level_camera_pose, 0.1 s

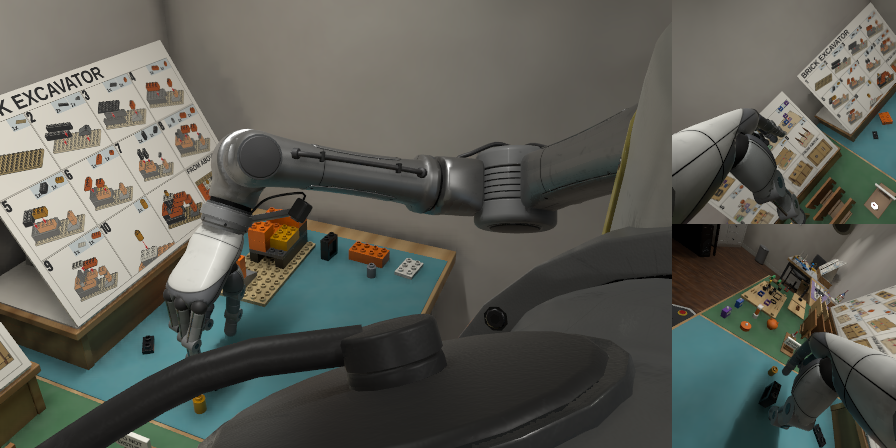R -155 517 597, 0 100 0, -48 0 -87, 32, tips 13 17 134, 17 84 135, 6 47 80, -11 44 72. L -341 211 404, 0 100 0, 77 0 -63, 104, tips 9 10 133, 25 -112 135, 6 -113 135, -11 -113 131. Base. Camera 581, 0 50 87, 100 0 0
R461629399500600500452500413032t500500500i500500500m500500500r500500500 L415553351500600500577500437104t500500500i500500500m500500500r500500500 B500500500

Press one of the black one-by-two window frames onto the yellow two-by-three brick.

R461630399500600500452500413032t501501500i500499500
